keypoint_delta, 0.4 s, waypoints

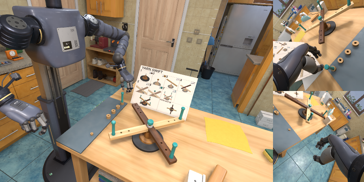R -339 426 402, 1 100 0, 100 -1 -6, 29, tips 15 25 124, 23 68 126, 6 69 126, -10 41 66, -22 39 59. L -33 506 892, 1 100 0, -74 1 68, 31, tips 15 -24 124, 24 -69 126, 6 -70 125, -10 -40 66, -22 -39 60. Base. Camera 648, 4 50 87, 100 -8 0

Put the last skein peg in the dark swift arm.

R500500500496500500505500499t500499500m500500500r500500500l500500500 L476506517496501503502501496t500501500i500500500m500500500r500500500l500500500 B500500500
